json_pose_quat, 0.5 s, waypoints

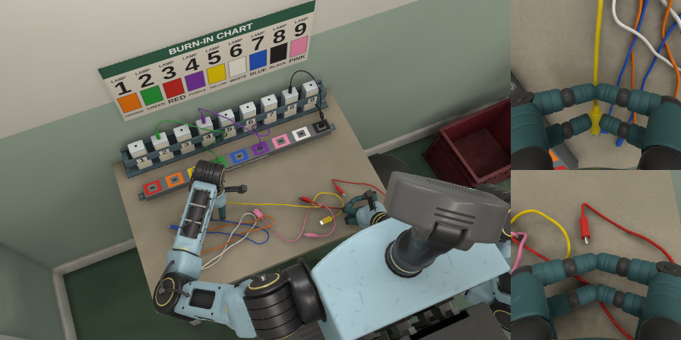R 311 -139 811, 73 6 -68, 9 -100 0, 0, tips 19 -5 108, 19 6 109, -19 5 108, -19 -6 107. L 447 246 846, 0 0 -100, -94 33 0, 0, tips 19 6 108, 19 -6 108, -19 -11 108, -19 11 108. Base. Camera -32 303 2125, 39 -14 -91, -37 -93 -1
{"right": {"position": [0.311, -0.139, 0.811], "rotation": [0.016, -0.917, -0.042, -0.397], "gripper": 0.000, "thumb": [0.019, -0.005, 0.108], "index": [0.019, 0.006, 0.109], "middle": [-0.019, 0.005, 0.108], "ring": [-0.019, -0.006, 0.107]}, "left": {"position": [0.447, 0.246, 0.846], "rotation": [0.000, -0.578, 0.816, 0.001], "gripper": 0.000, "thumb": [0.019, 0.006, 0.108], "index": [0.019, -0.006, 0.108], "middle": [-0.019, -0.011, 0.108], "ring": [-0.019, 0.011, 0.108]}, "base": [0.000, 0.000, 0.000]}

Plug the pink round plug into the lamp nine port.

{"right": {"position": [0.311, -0.140, 0.810], "rotation": [0.016, -0.916, -0.043, -0.399], "thumb": [0.019, 0.000, 0.105], "index": [0.019, -0.001, 0.103], "middle": [-0.019, -0.002, 0.103], "ring": [-0.019, 0.002, 0.103]}, "left": {"position": [0.447, 0.244, 0.845], "thumb": [0.019, 0.002, 0.105], "index": [0.019, 0.000, 0.103], "middle": [-0.019, -0.005, 0.104], "ring": [-0.019, 0.005, 0.104]}}
